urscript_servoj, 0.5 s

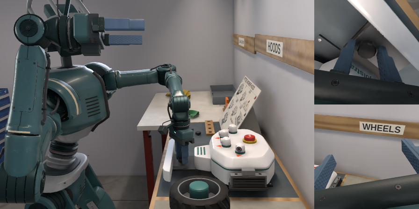R joints 42 68 34 122 -98 84 2, 374 -398 545, 97 22 -7, 23 -94 25, 110. L joints 93 16 -103 96 -88 77 -69, 423 11 77, -1 0 -100, -52 85 1, 37. Torso joints 425. Base. Camera 499 -1030 550, -14 96 -24, 99 13 -7
servoj([0.7331, 1.1821, 0.5853, 2.1312, -1.7114, 1.4707, 0.0347]) # right
rq_move(0) # right
servoj([1.6227, 0.2789, -1.8023, 1.6774, -1.5299, 1.3512, -1.2087]) # left
rq_move(169) # left
set_torso([0.425])
set_base([0.000, 0.000, 0.0000])

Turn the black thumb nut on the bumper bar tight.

servoj([0.7326, 1.1811, 0.5862, 2.1313, -1.7118, 1.4711, 0.0340]) # right
servoj([1.6372, 0.2783, -1.8203, 1.6782, -1.5154, 1.3335, -0.1190]) # left
